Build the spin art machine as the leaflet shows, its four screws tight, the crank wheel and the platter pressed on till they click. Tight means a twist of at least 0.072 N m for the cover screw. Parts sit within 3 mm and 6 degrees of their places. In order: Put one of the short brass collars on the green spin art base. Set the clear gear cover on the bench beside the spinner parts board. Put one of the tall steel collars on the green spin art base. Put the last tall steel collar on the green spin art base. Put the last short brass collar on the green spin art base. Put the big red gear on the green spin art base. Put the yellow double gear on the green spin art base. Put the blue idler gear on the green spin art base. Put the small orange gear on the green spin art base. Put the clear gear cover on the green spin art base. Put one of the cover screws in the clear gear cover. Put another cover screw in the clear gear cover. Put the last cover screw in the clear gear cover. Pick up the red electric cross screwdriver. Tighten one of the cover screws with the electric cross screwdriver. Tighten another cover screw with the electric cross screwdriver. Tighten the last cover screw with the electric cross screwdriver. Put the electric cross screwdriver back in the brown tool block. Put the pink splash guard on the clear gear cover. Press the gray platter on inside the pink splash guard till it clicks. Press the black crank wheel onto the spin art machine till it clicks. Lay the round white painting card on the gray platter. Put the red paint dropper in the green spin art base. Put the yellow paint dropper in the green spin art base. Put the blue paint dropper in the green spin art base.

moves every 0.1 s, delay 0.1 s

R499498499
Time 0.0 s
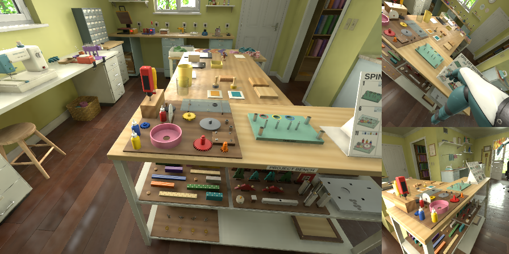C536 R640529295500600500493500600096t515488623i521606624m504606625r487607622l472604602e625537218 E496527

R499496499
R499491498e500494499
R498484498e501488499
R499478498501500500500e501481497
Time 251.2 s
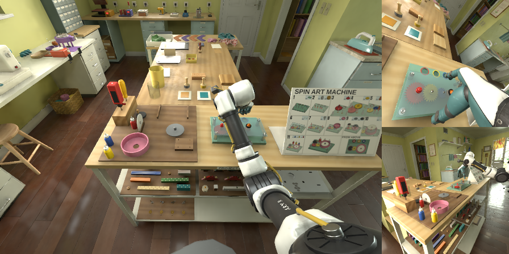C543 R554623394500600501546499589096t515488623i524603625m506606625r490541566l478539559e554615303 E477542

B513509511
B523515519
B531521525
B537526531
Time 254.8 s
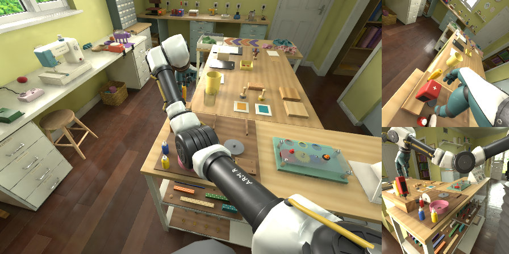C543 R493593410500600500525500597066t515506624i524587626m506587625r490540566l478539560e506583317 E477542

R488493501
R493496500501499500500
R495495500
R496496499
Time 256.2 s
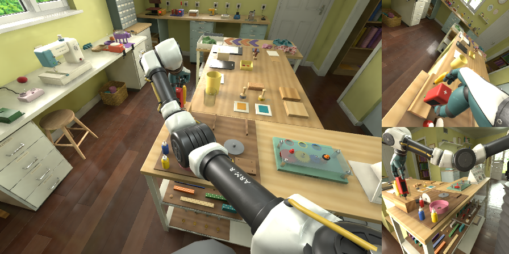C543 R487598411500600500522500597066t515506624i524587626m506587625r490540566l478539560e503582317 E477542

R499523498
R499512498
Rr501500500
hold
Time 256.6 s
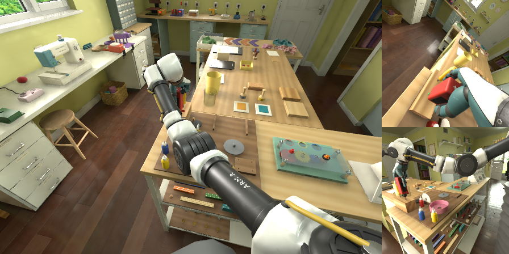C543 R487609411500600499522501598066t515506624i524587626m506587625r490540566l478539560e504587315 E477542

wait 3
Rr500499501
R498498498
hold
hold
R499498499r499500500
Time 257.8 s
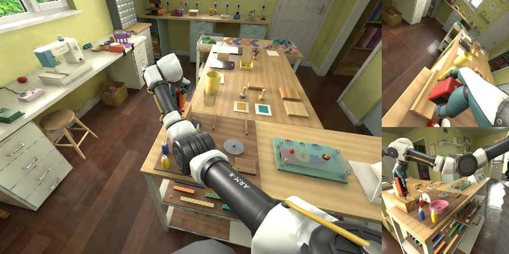C543 R487609411500600499522501598064t515507624i524587626m506586625r490540566l478539560e504587315 E477542

Rt500504500i500496500m500495500
Rt500504500i500495500m500495500
Rt500504500i500495500m500495500
Rt500504500i500495500m500495500
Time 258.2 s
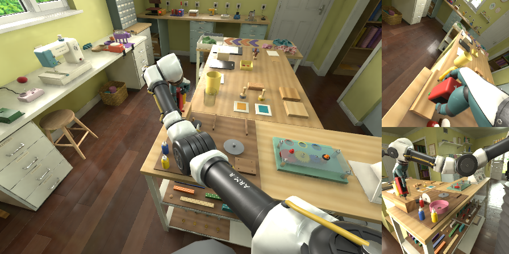C543 R487609411500600499522501598052t515513624i524581626m506579625r489540566l478539560e504587315 E477542

Rt500504500i500495500m500495500
Rt500504500i500494500m500495500
Rt500504500i500494500m501500500
Rt500504500i500499500r501501500
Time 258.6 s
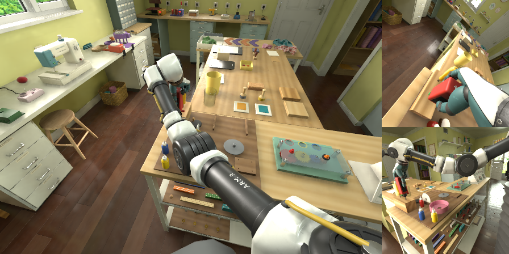C543 R487609411500600499522501598041t515518624i524574626m506574626r489540566l478539560e504587315 E477542

Rt500500499i500498500m500499500
Rt501513498i499492498m499492498r500501498l501500499
Rt502525493i498484496m499486495r500500497l501500497
Rt503534489i498480494m499482493r500500497
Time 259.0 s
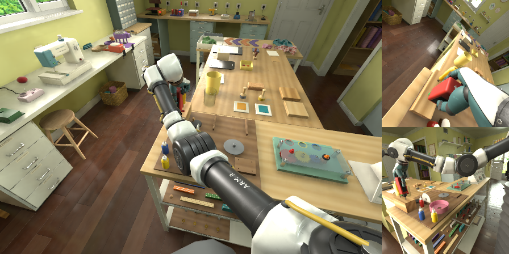C543 R487609411500600499522501598037t515520624i524573626m506573625r490541565l479539559e504587315 E477542

Rt502527493i499485496m500487496r500500497l501500497
Rt502523494i499486497m500489497r500500497
Rr500500497l501500497
Rr500500497
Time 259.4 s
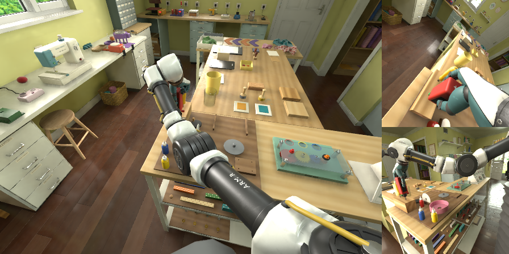C543 R487609411499600499522501598036t515520624i524572625m506572625r490540562l479539555e504587315 E477542

hold
Rt501524494i498487497r500500497l500500498
R499496498
R499490498
R500480498r500501498l500501499
R500465498t501527492i499485496m499487496
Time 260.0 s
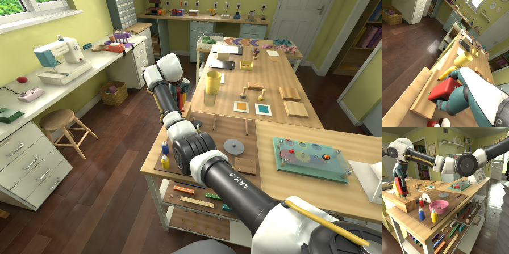C543 R487608411499600499522501598036t515520624i523572625m506572625r490540559l479539553e504586315 E477542

R500455498t502531490i498483495m499486495r500501498
R502453499501499500500t502534489i498481495m499484495l500501499
R505459500500496499500r499501498
R509474503500490499500l500501499
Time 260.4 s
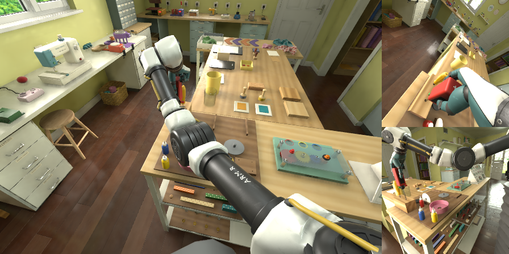C543 R487593411499600500522500598036t515521624i523572625m506572625r490541557l479540552e503579318 E477542

R512489505500485500500t503534488i498482495r500501499
R515498506500482500500
R516497507500481500500
R516497506501482500500
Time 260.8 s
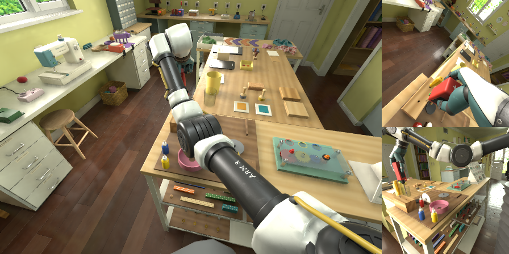C543 R492587414500600500503500600036t515521624i523572625m506572625r490542556l478541551e508576321 E477542

R516496506501482500500
R516497506500482500500
R516496506500482500500
R516497506500482500500
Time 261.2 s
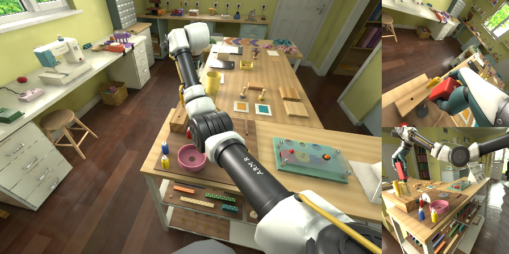C543 R499587417500600500476500597036t515521624i523572625m506572625r490542556l478541551e516575324 E477542

R515496506501483501500
R510497503501489501500
hold
hold
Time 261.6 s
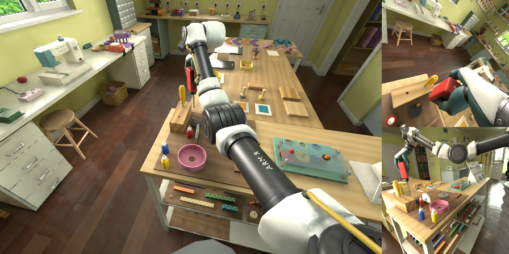C543 R505587420500600500455500589036t515521624i523572625m506572625r490542556l478541551e522572327 E477542

hold
hold
hold
hold
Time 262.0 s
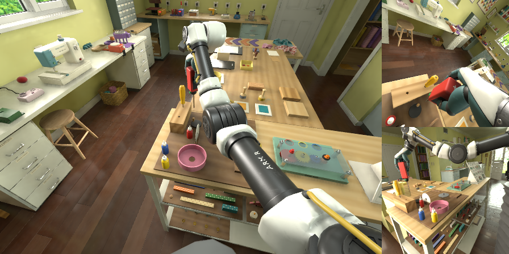C543 R505587420500600500455499589036t515521624i523572625m506572625r490542556l478541551e523572327 E477542

R501497498
hold
Rt502534489m500484494r499501500l500501500
hold
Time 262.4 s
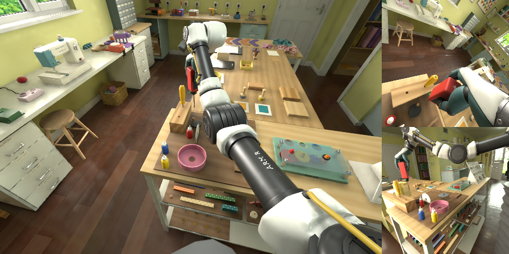C543 R505587420500600500455499589036t515521624i523572625m506572625r490542556l478541551e523572327 E477542

hold
B499499499
B495496497
R500497497 B489491495
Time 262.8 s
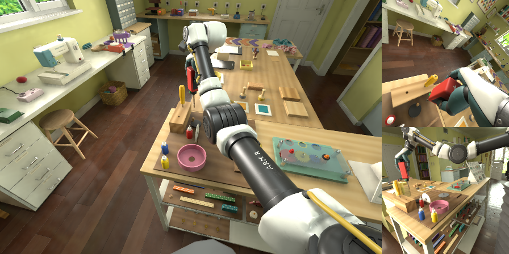C543 R505587420500600500455500589036t514521624i523571625m506572625r489543556l478542551e523572327 E477542

R502497496500500500500 B483487492
B478482488
B473479486
B469476484
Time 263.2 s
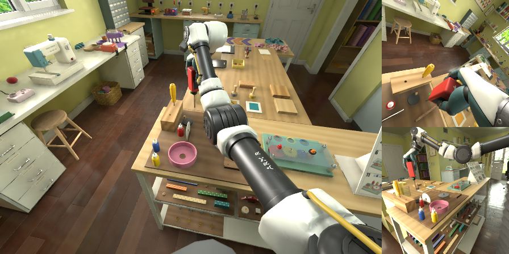C543 R506587419500600500455500589036t514521624i523571625m506572625r489543556l478542551e522572327 E477542

B465473482
B463471481
B461469480
B461469479
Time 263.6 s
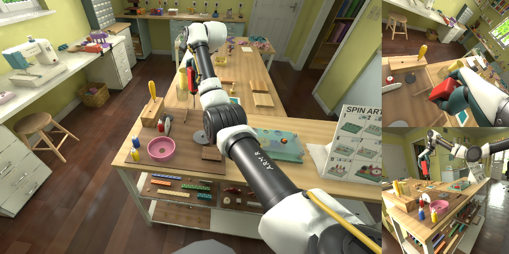C543 R506587419500600500455500589036t514521624i523571625m506572625r489543556l478542551e520572328 E477542

B460469479
B461470480
B463471481
B466473482
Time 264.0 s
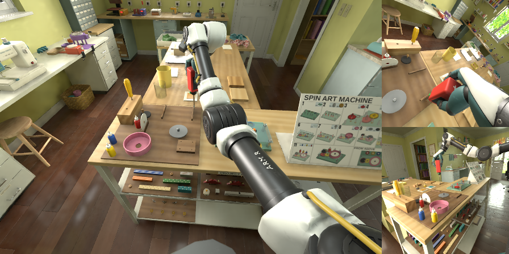C543 R505587420500600500455500589036t514521624i523571625m506572625r489543556l478542551e519572328 E477542

R498497499 B469475483
B473479486
B478483489
B483486491
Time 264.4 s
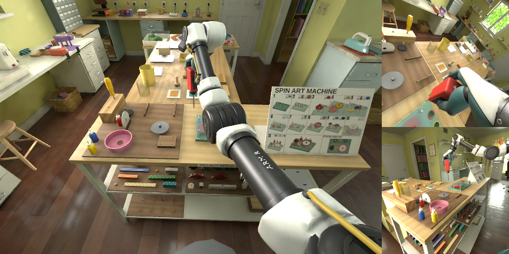C543 R505587420500600500455500589036t514521624i523571625m506572625r489543556l478542551e519572328 E477542

B489491494
B495496497
hold
hold
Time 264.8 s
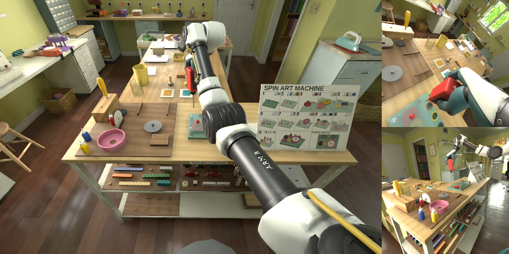C543 R504587420500600500455500589036t514521624i523571625m506572625r489543556l478542551e521571327 E477542

hold
hold
hold
hold
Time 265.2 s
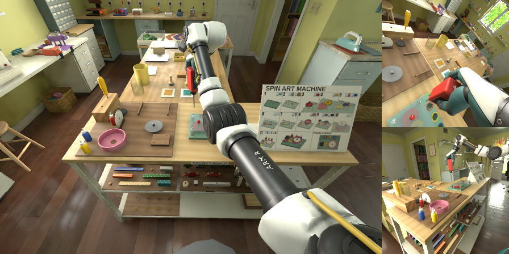C543 R505587420500600500455500589036t514521624i523571625m506572625r489543556l478542551e523572327 E477542

hold
hold
hold
hold
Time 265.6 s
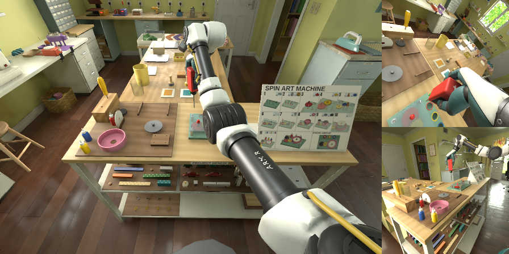C543 R505587420500600500455500589036t514521624i523571625m506572625r489543556l478542551e523572327 E477542

R500497497500506500500
R500497496500513500500
R499497496500516500500
R498497497500516500500
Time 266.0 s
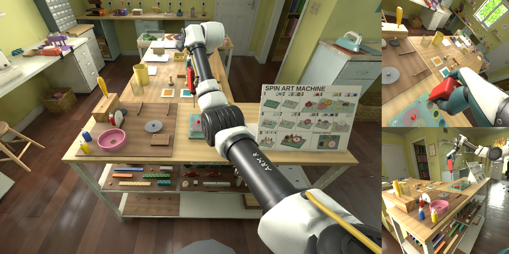C543 R505587419499600500465500594036t514521624i523571625m506572625r489543556l478542551e521573326 E477542

R498499497500515499500
R499502497500513499500
R499507497500508500500
R500511498
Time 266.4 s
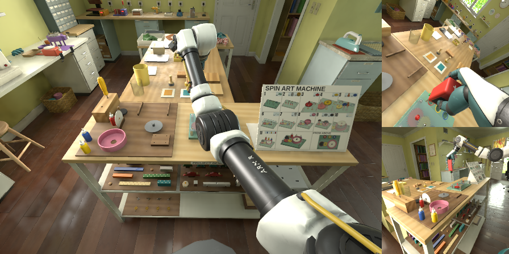C543 R505588419500600500485500599036t514521624i523571625m506572625r489543556l478542551e518576325 E477542

R500508498
hold
hold
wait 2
R500502498499500503500
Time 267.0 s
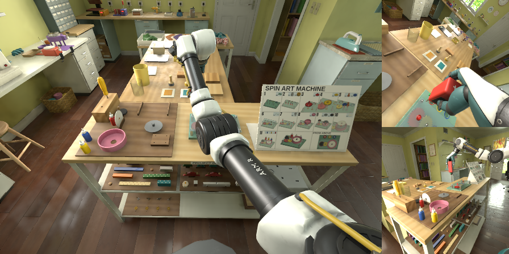C543 R505592419500600500486500599036t514521624i523571625m506572625r489543556l478542551e518578324 E477542

R501507498499500505500
R501508499499500504500
R500504499
R499501498
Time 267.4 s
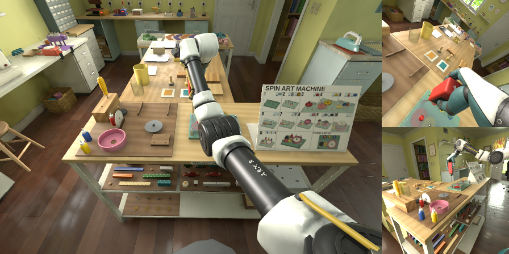C543 R505595419495600498486501599036t514521624i523571625m506572625r489543556l478542551e520580324 E477542

R499501497
R499502498
hold
hold
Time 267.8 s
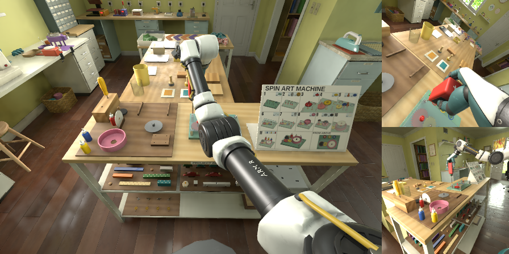C543 R505596419494600499486500599036t514521624i523571625m506572625r489543556l478542551e520581324 E477542

R500503498
R500505498
R499506498
R499507498
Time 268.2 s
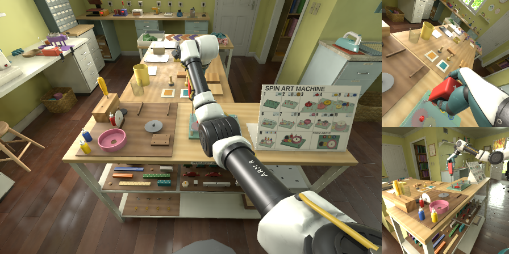C543 R505596419494600499486500599036t514521624i523571625m506572625r489543556l478542551e520581324 E477542

hold
hold
hold
hold
